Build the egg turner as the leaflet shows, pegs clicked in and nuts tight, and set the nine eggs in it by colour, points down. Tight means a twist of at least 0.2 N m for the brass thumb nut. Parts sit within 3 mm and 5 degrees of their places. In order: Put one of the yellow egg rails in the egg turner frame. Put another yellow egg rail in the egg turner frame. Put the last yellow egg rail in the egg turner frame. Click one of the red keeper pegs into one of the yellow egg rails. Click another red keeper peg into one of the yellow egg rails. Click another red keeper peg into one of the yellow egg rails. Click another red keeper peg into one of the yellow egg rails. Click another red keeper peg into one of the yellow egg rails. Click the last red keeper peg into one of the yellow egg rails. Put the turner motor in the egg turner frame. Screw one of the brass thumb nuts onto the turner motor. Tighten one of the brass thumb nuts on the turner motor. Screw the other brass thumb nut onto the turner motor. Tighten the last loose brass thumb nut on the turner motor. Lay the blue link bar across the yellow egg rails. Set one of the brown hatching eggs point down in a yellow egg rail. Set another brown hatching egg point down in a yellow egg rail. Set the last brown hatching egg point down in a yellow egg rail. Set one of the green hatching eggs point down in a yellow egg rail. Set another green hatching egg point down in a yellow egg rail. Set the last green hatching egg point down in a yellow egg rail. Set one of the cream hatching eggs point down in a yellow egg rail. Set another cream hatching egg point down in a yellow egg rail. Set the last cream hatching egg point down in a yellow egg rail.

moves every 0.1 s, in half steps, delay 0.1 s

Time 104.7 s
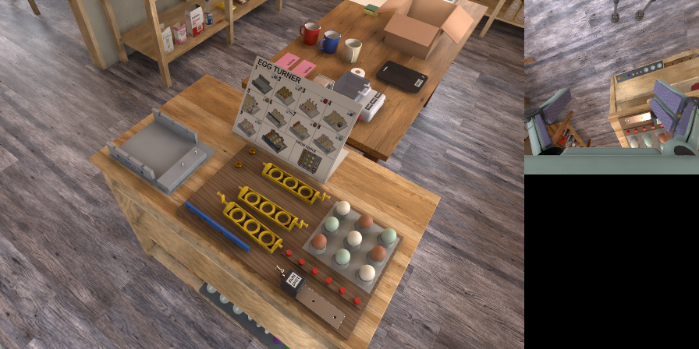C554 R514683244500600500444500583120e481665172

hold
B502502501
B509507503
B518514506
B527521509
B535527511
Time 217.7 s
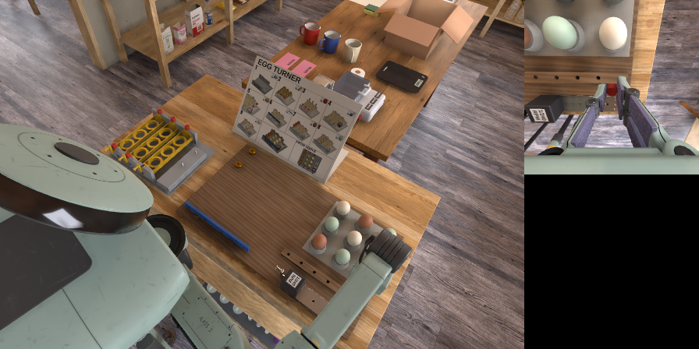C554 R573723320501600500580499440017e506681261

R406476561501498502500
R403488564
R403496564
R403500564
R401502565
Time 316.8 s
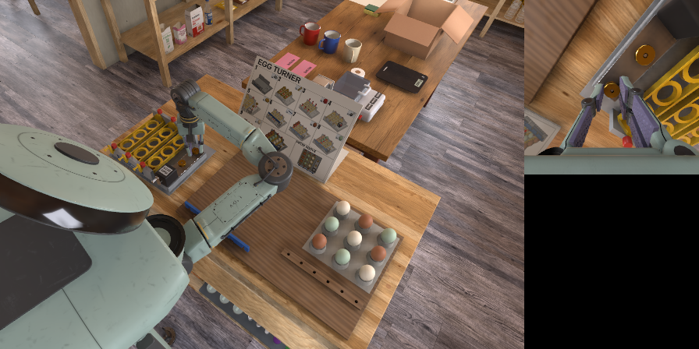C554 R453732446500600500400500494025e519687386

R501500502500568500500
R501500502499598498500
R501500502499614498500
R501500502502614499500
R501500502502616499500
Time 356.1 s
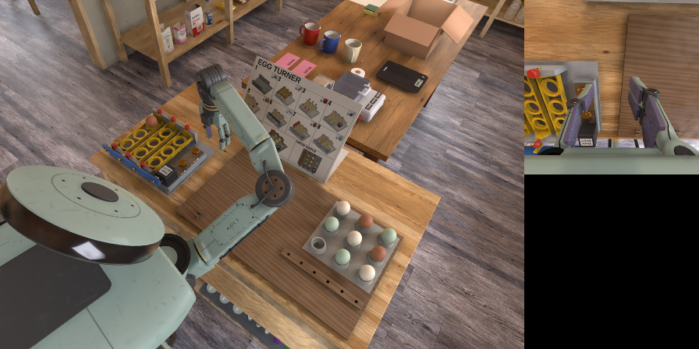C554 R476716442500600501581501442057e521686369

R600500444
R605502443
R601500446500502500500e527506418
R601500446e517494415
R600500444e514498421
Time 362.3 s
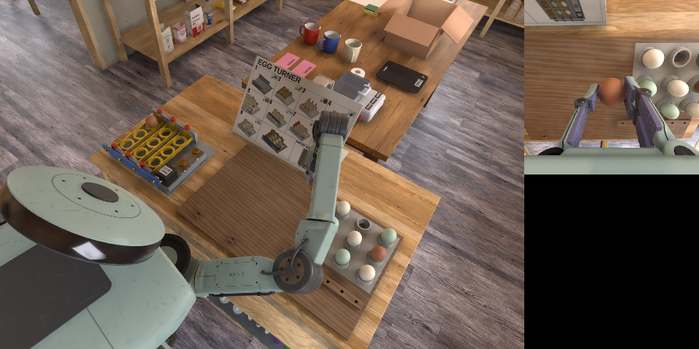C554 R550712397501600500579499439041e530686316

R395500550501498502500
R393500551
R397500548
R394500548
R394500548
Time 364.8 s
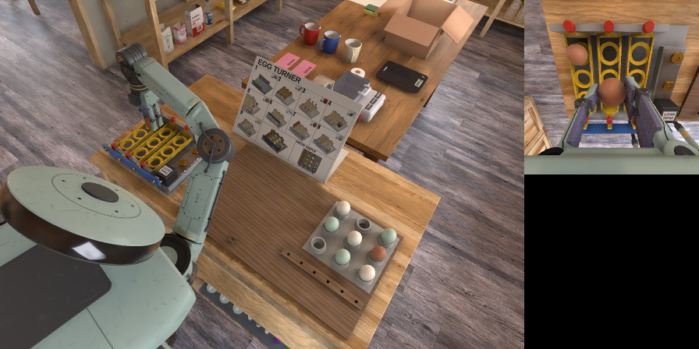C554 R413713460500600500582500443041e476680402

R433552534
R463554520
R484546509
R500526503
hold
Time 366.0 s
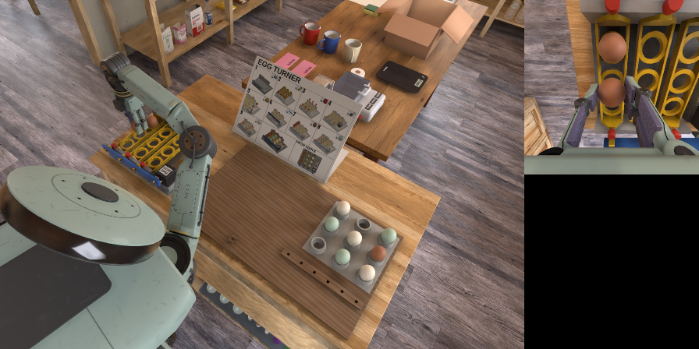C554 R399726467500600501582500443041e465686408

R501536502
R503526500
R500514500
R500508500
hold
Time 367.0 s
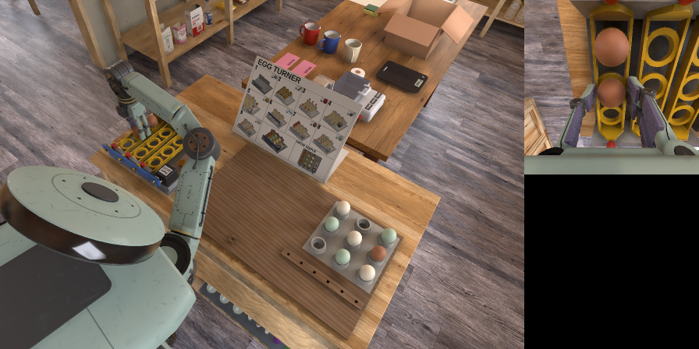C554 R399733467499600500582501443050e467689409

hold
R500472500
R503444498
R525428484
R552432469500500497507
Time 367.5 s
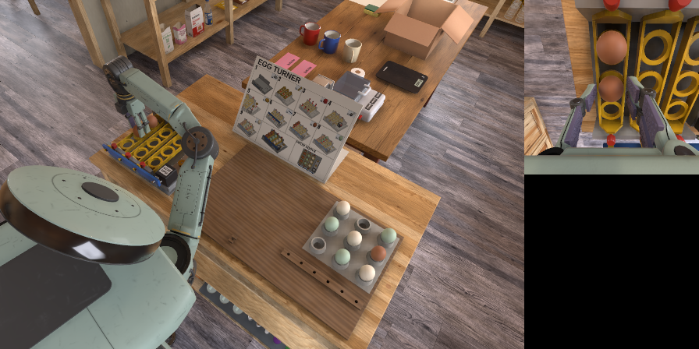C554 R399727467499600500582501443050e466687409

R580450457e574474466
R590472447500500500500
R597488444
R599494442
R601498441
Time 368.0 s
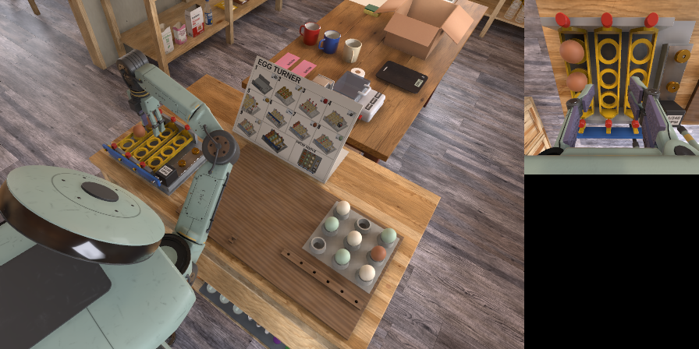C554 R419716456500600501582501442057e485681399

R599502442
R597502444497502500500
R599502442e579514432
R601500441e577518429
R601502441e572520425
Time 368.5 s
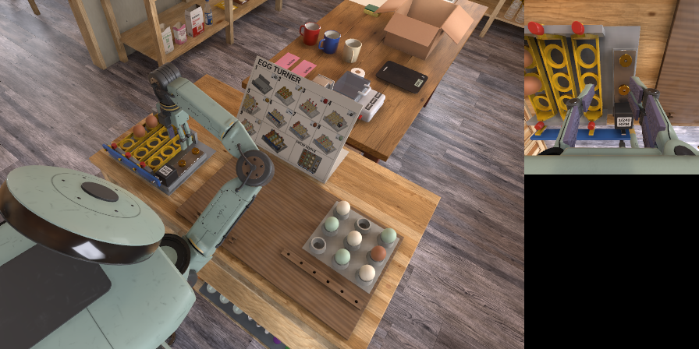C554 R444716441500600501581501442057e508681382

R599500442e565520423
R601502441e561526421
R599500442e554526421
R596502442497502500500e548528420
R598500441e542524415
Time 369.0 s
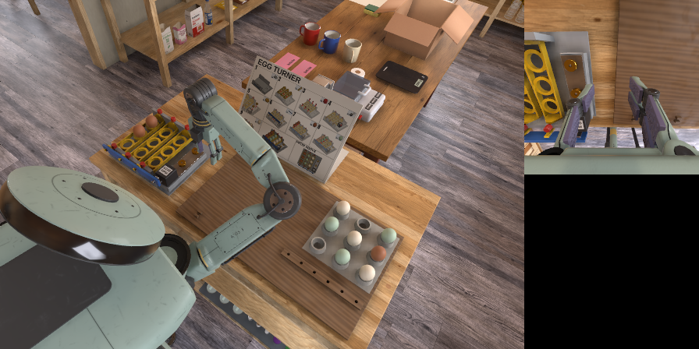C554 R470716426500600501581501442057e525687361

R599500442e531506400
R601500441e524506398
R599500442e514502398
R601502441e508502400
R599500442499502498500e498492400
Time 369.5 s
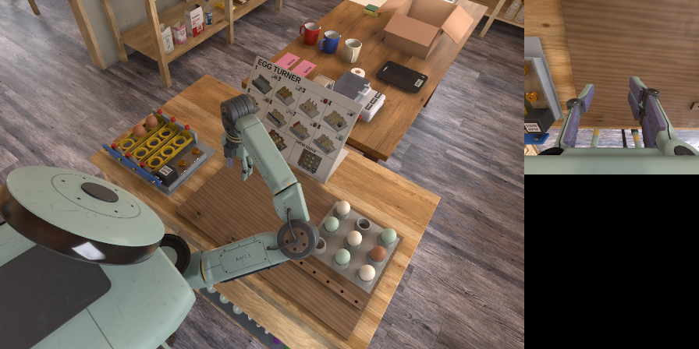C554 R495716411500600500581501441057e533691336

R599500442e493494406
R599500442e493502419
R599500442e487496421
R597500444500502500500e485498432
R599500442e480494435
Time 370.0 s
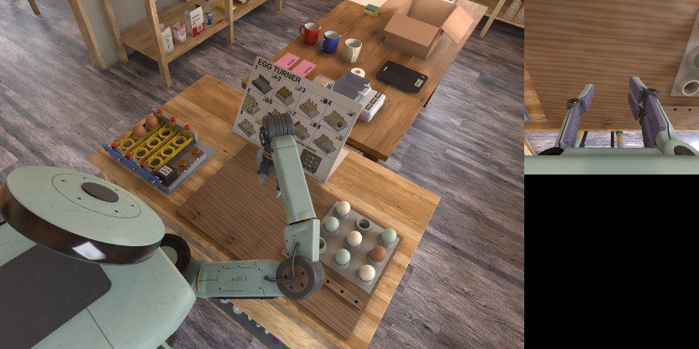C554 R521716396500600500580501440057e532690313

R596500442e480492445
R596500442
R599500442
R599502442499502498500e489502471
R599500442e484488475
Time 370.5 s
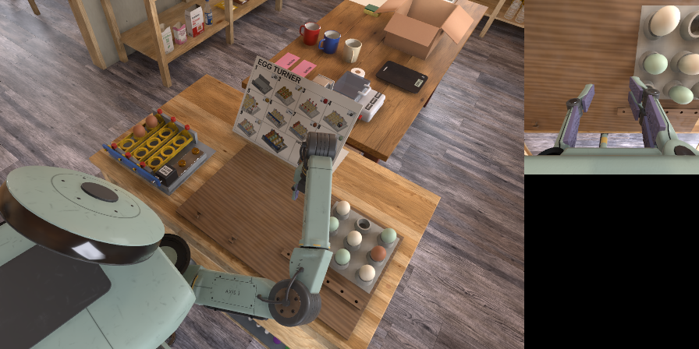C554 R546716381499600501580501440057e528691299

R597498444e490494483
R599500445e500504493
R599502445
R597502444
R596504445
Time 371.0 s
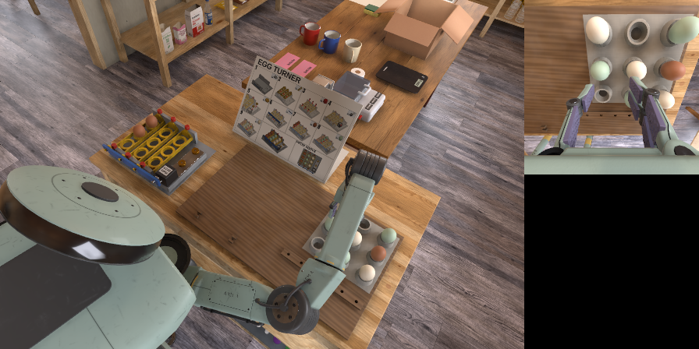C554 R572716365499600500579501439057e527690296

R594508446499502498500
R591516451
R578526458
R550536473
R525536489
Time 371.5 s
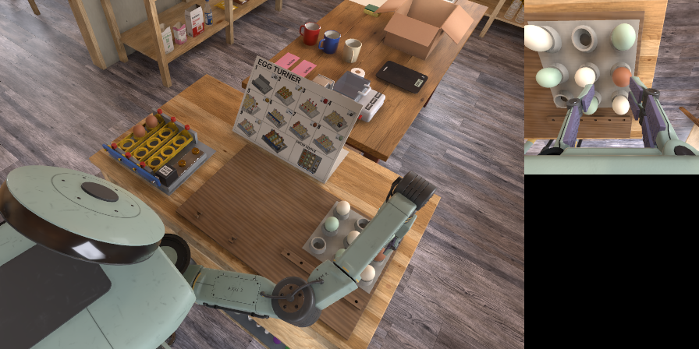C554 R596719351499600500579501438057e530693301

R507524500
R501510502
hold
hold
hold
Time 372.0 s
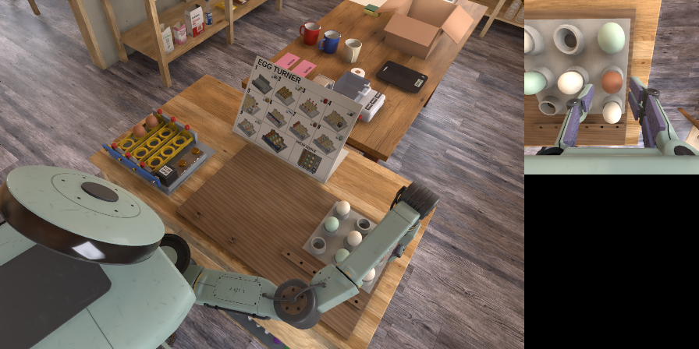C554 R599724350500600500579500438057e530695301

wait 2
R500522500
R500544500502500499500
R500552497
R499540498
R500520500
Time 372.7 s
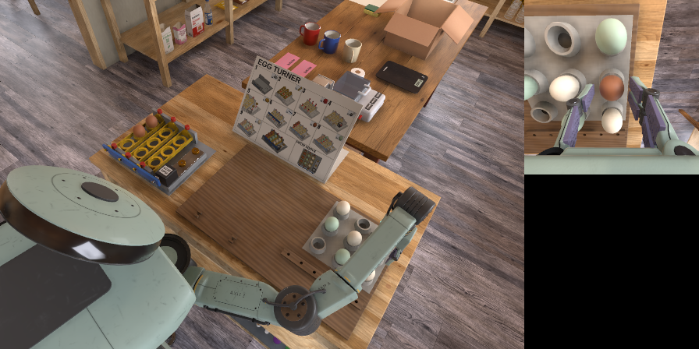C554 R599731350500600500579500438057e531699297

hold
R500500500
R500500500500500500482
R500500500
hold
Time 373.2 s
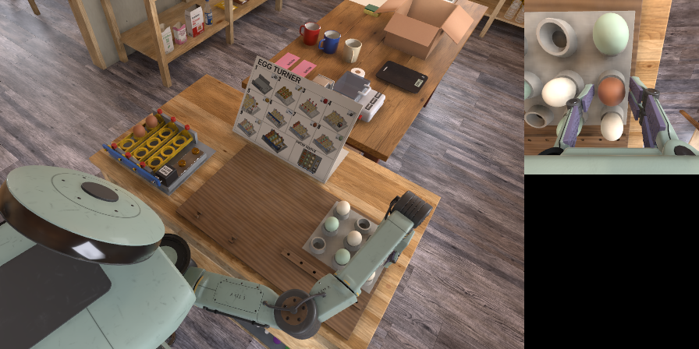C554 R599734350500600500579500438056e531700296

hold
hold
hold
R500500500500500500497
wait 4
R500480500
R498454501
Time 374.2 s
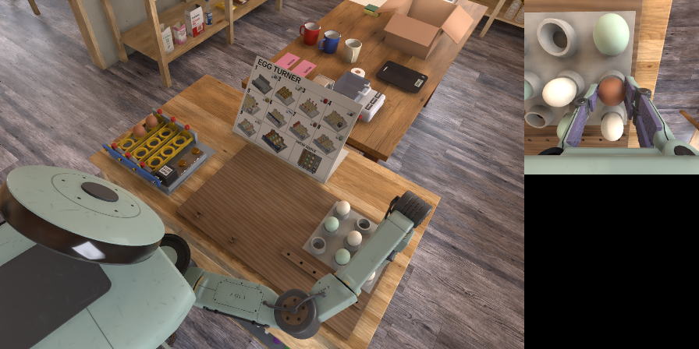C554 R599734350500600500579500438041e531700296

R483424507
R465410516
R438418530
R416442544
R402468549
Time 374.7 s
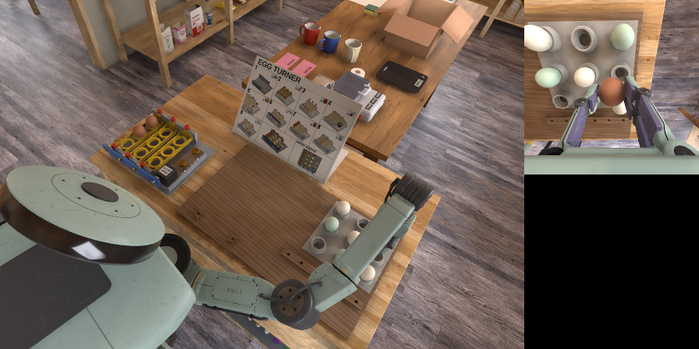C554 R592716353501600501579500438041e528691299

R396484551
R393494554500498503500
R393500554
R393502554
R395500552
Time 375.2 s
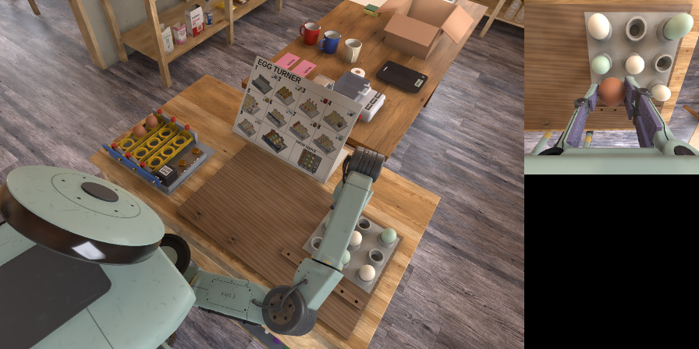C554 R565712367501600500579499439041e524687295

R395500552
R394500555501498502500
R394500555
R391500555
R391500555
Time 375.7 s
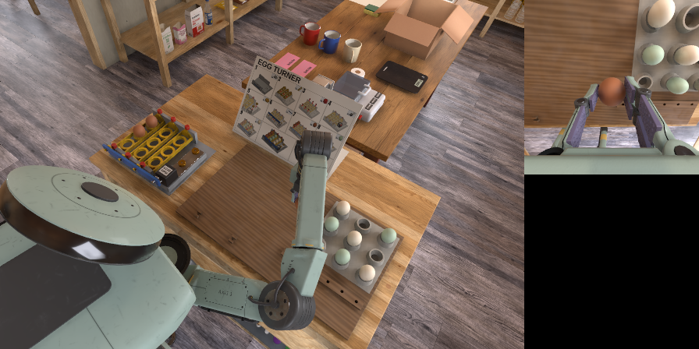C554 R538712380501600500580499440041e522682297

R394500555e511492546
R396502554501498502500e521504556
R393502554e524508567
R393500554e518500576
R396500554e516500583
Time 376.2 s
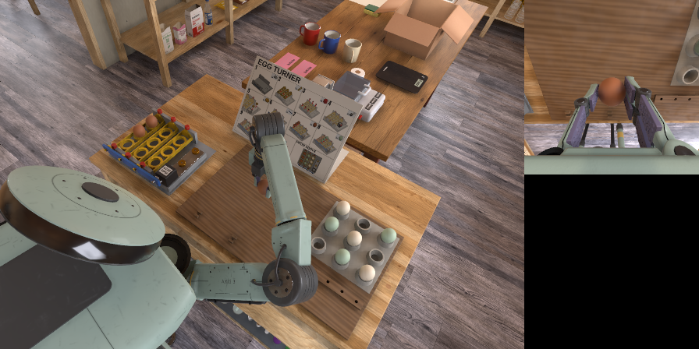C554 R510712394501600500580499440041e525679310

R391500555e513502595
R391500555501498502500e511508606
R396500554e498500603
R394500555e490500609
R395500552e485506615
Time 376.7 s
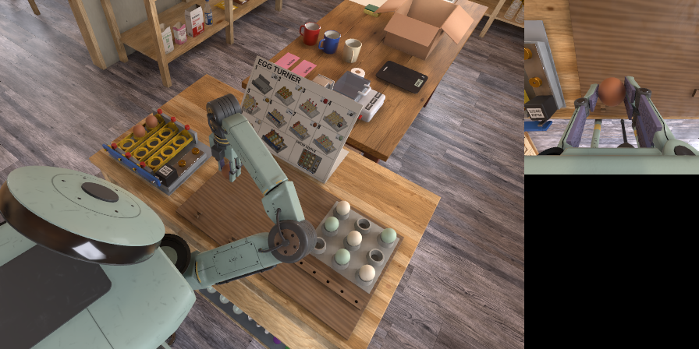C554 R482712408501600500581499441041e527679335

R395500552e475504615
R397500553501498502500e464504610
R394500555e453504611
R396500554e446508609
R395500552e437508603
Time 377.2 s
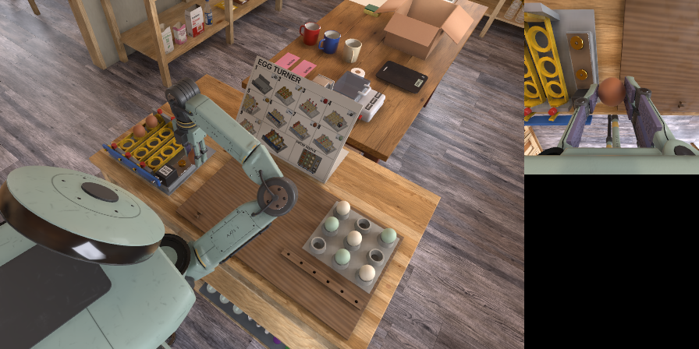C554 R455712422501600500581500442041e518679365

R393500554e427498593
R396500554501498502500e422504587
R397500553e418512585
R393502554e410508576
R396502554e404498563
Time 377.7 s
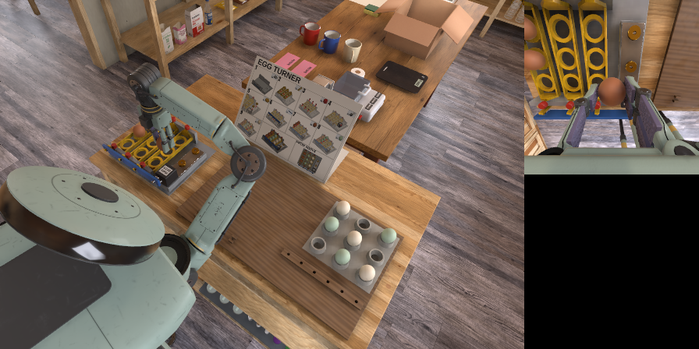C554 R427712435500600500582500442041e499681390

R394502555
R397510553
R400518553
R411536548
R430550539
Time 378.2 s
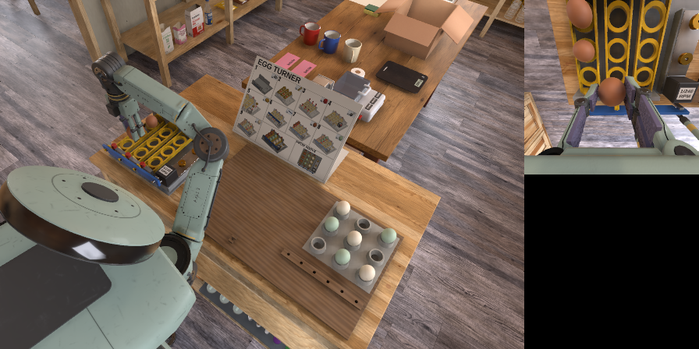C554 R400714449500600499582499443041e473681404

R461554524
R485546511
R501528504
hold
R503500500500498500500
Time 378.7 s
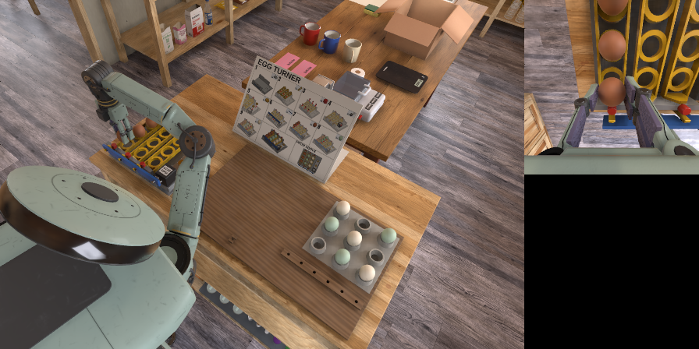C554 R390725454500600500582500442041e465686408

hold
R500500500
hold
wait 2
R501516502
R500532503
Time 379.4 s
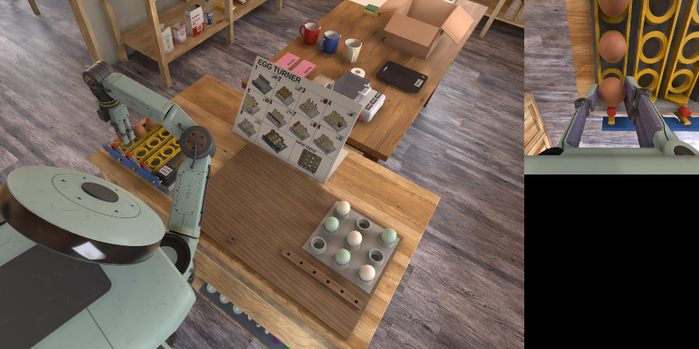C554 R390725454500600500582500443041e465686408

R498536501
R499526498
R502514499
R501506502
hold
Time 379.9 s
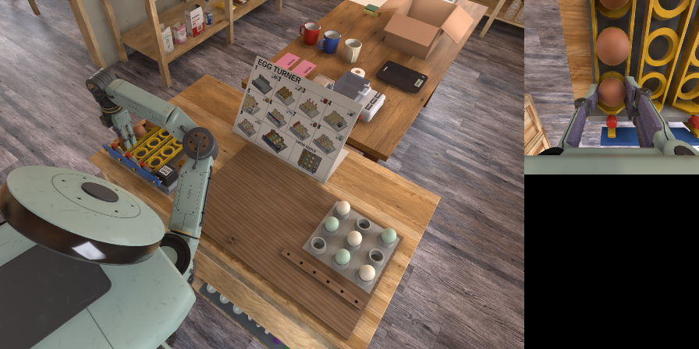C554 R390732454500600500582500443041e466689409

R498502501500500500509
hold
hold
hold
hold
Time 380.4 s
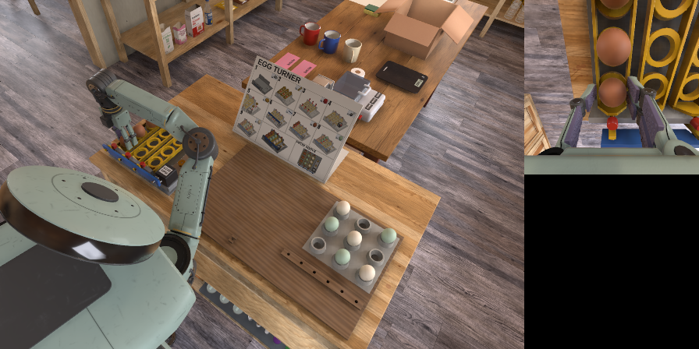C554 R390733455500600500582500443050e466689410

hold
R502472499
R505444496
R527428486
R556434474500500500507
R584452463e576480469
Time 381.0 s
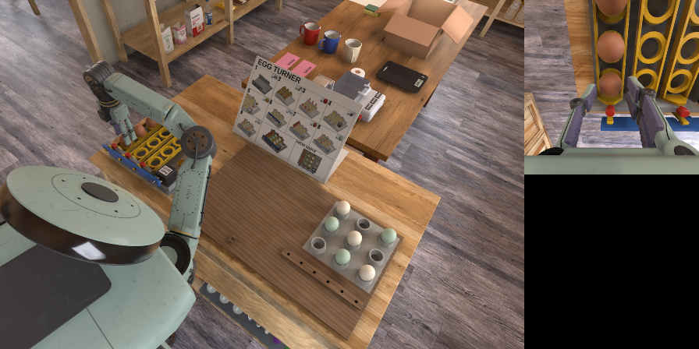C554 R392723453500600500582500443050e466685408

R597474456e593492464
R603490454e600498457
R603496454499502498500e596500452
R605498453e595506447
R606500452497502500500
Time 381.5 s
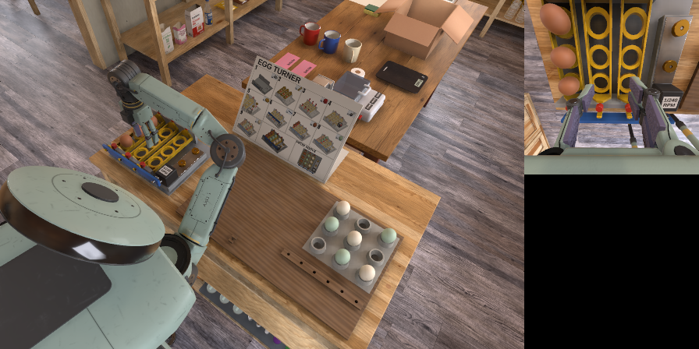C554 R416716443500600501582501443057e489682397

R605502453
R605502453
R603500452
R606500452499502498500e575526430
R606502452e570532429
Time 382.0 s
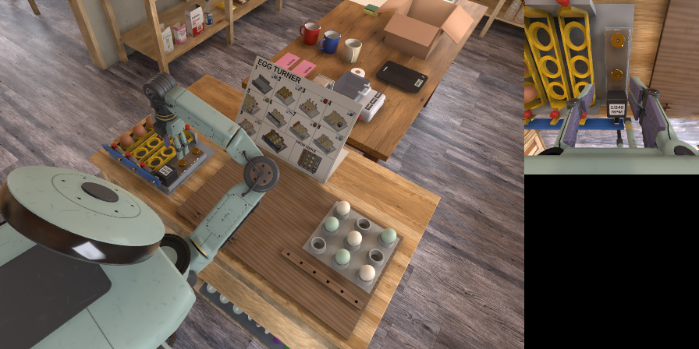C554 R442716431500600501582501442057e512685381

R606502452e565530423
R606500452497502500500e555506403
R605500453e546498397
R602500453e534490391
R605502453e532504395
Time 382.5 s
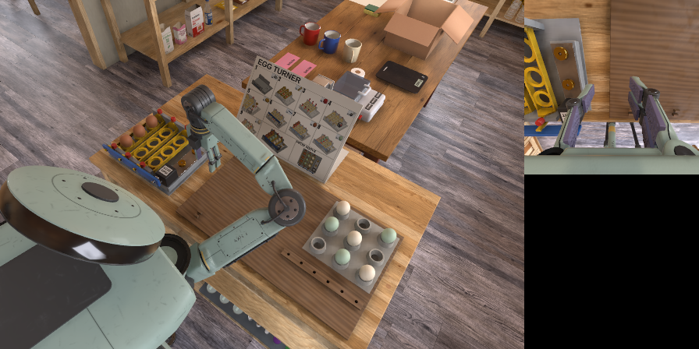C554 R469716418500600501581501441057e528690358

R605500453e523504399
R603500454499502498500e517504401
R605500453e506494399
R603500452e500496406
R603500452500502500500e494494410
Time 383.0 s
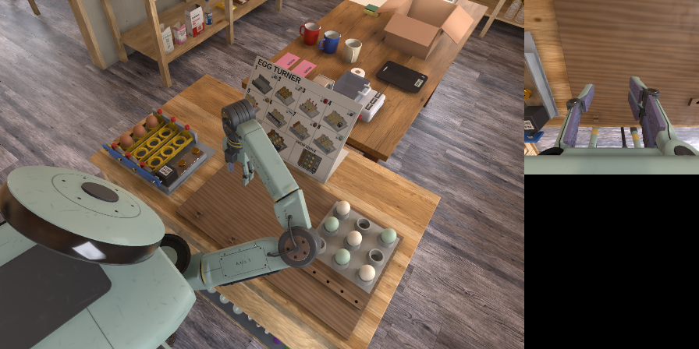C554 R496716406500600501580500440057e533690331

R601500456e491496420
R603500454e490502433
R605500453e484494435
R605500453499502498500e484494445
R602498453e492506459
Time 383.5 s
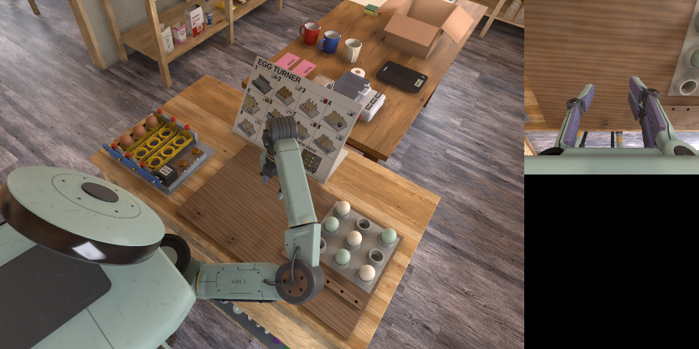C554 R523716394499600501580501439057e531690311

R600502454e491504464
R603502454e485492466
R605502453e490498473
R600508457e499510486
R594518459e505518489
